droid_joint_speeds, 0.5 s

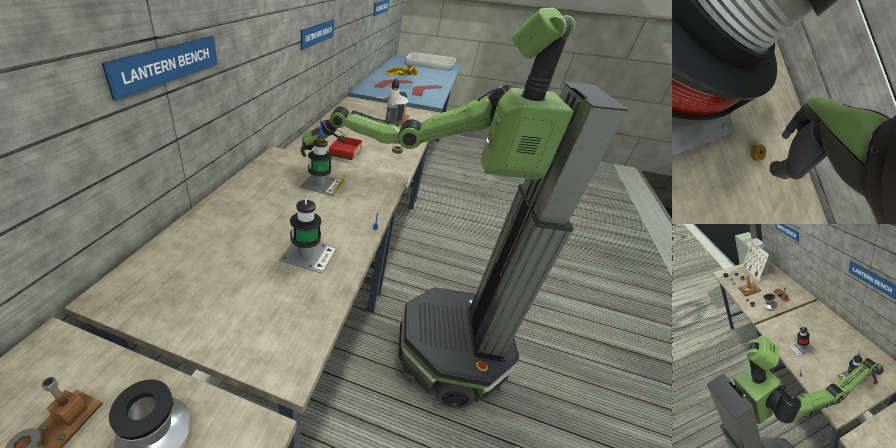R joints 57 6 44 -59 -29, 770 -247 67, 12 -36 -93, 95 32 0, 27, tips 15 18 124, 15 76 125, 6 44 75, -10 40 66. Torso joints 692. Base. Camera 455 1185 778, 10 -80 -59, -98 -17 5

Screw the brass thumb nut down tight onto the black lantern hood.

[-0.02, -0.01, -0.19, 0.21, 0.00, 0.76, 0.001, 0.006, 0.000, 0.000, -0.005, 0.000, 0.000, -0.002, 0.000, -0.001, 0.000, 0.002, 0.000, 0.000, 0.000, 0.000]
